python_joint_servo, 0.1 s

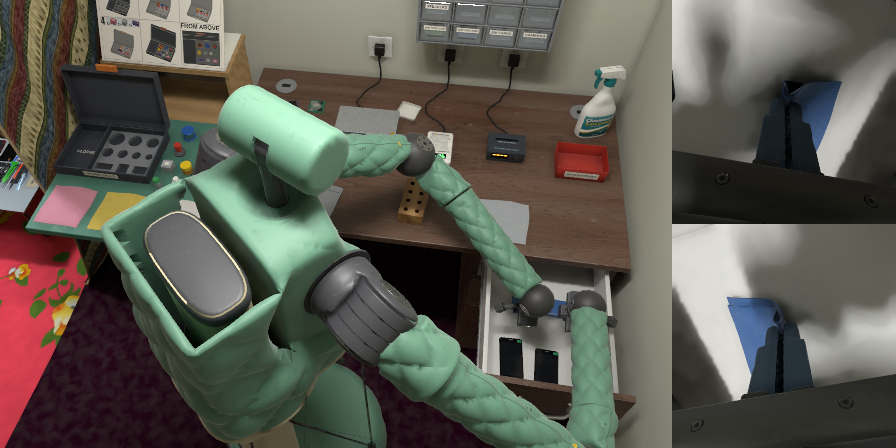R joints 31 52 -58 94 58 -54 -97, 736 -349 33, 26 24 -94, -70 -62 -35, 3. L joints 65 -6 -112 75 53 -81 46, 650 -252 32, 26 24 -94, 70 62 35, 2. Torso joints 697. Base. Camera -247 -638 1673, 33 49 -81, 79 -62 -5
right.servo_j([0.545, 0.912, -1.008, 1.639, 1.010, -0.945, -1.686])
right.gripper.move(0.003)
left.servo_j([1.139, -0.099, -1.948, 1.304, 0.931, -1.415, 0.798])
left.gripper.move(0.002)
torso.move(0.697)
base.move(0.000, 0.000, 0.000)

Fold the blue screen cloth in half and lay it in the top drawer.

right.servo_j([0.542, 0.914, -1.007, 1.640, 1.007, -0.939, -1.686])
right.gripper.move(0.006)
left.servo_j([1.138, -0.100, -1.947, 1.303, 0.931, -1.415, 0.798])
left.gripper.move(0.000)
